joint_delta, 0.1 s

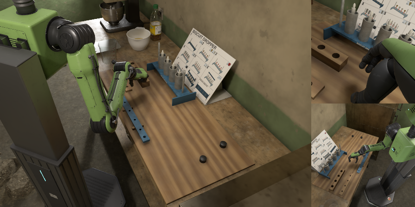R joints -17 17 130 -70 49, 412 -224 136, 23 22 -95, 84 -53 8, 51, tips 15 14 125, 23 80 126, 6 80 125, -10 40 66. Torso joints 887. Base. Camera -584 -730 969, 69 28 -66, 37 -93 0

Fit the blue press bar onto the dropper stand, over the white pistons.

R386534484729544499i500500500m500500500r500500500 B500500500
